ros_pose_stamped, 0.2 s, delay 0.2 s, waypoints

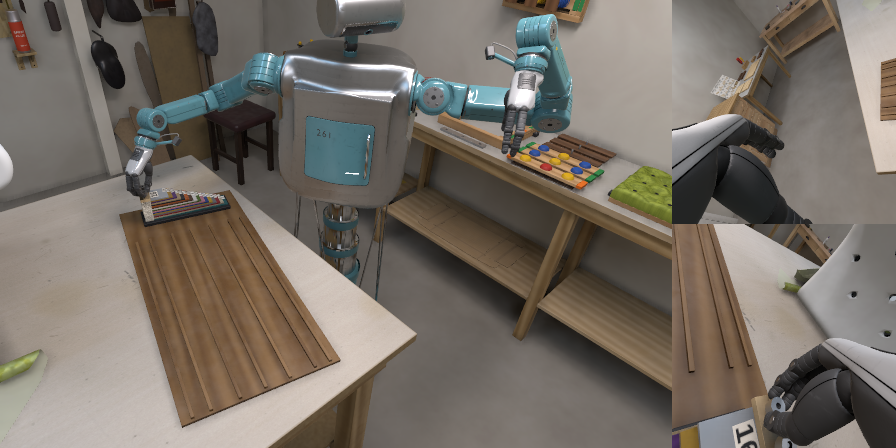R 239 -586 128, -1 0 -100, 98 -18 -1, 10, tips 15 34 124, 24 59 125, 6 59 125. L 315 411 510, 0 0 -100, -100 0 0, 96, tips 15 12 123, 21 -106 124, 4 -106 125. Base. Camera 1312 241 937, -79 -15 -59, -23 97 5
right_pose: {position: {x: 0.2395, y: -0.5862, z: 0.1278}, orientation: {x: -0.767, y: -0.641, z: 0.003, w: 0.002}}
right_gripper: {position: 0.0104}
right_thumb: {thumb_x: 0.0146, thumb_y: 0.0336, thumb_z: 0.1239}
right_index: {index_x: 0.0240, index_y: 0.0592, index_z: 0.1251}
right_middle: {middle_x: 0.0065, middle_y: 0.0588, middle_z: 0.1254}
left_pose: {position: {x: 0.3146, y: 0.4112, z: 0.5103}, orientation: {x: 0.707, y: -0.707, z: 0.001, w: 0.001}}
left_gripper: {position: 0.0960}
left_thumb: {thumb_x: 0.0151, thumb_y: 0.0120, thumb_z: 0.1231}
left_index: {index_x: 0.0212, index_y: -0.1057, index_z: 0.1242}
left_middle: {middle_x: 0.0041, middle_y: -0.1062, middle_z: 0.1253}
base: {forward: 0.0000, left: 0.0000, turn_left: 0.000}

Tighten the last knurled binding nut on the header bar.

right_pose: {position: {x: 0.2397, y: -0.5868, z: 0.1275}, orientation: {x: -0.961, y: -0.278, z: 0.001, w: 0.003}}
right_gripper: {position: 0.0000}
right_thumb: {thumb_x: 0.0157, thumb_y: 0.0423, thumb_z: 0.1209}
right_index: {index_x: 0.0232, index_y: 0.0544, index_z: 0.1231}
right_middle: {middle_x: 0.0057, middle_y: 0.0540, middle_z: 0.1232}
left_pose: {position: {x: 0.3145, y: 0.4112, z: 0.5099}, orientation: {x: 0.707, y: -0.707, z: 0.000, w: 0.000}}
base: {forward: 0.0002, left: 0.0003, turn_left: 0.000}
